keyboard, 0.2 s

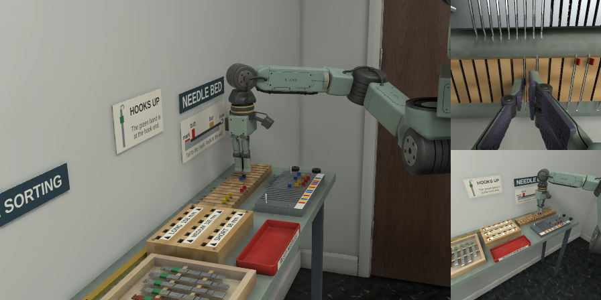R 37 457 1414, 1 100 -1, -39 0 -92, 8. Base. Camera 523, -1 28 96, 100 3 0

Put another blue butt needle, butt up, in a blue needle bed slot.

> a4 f10 w3
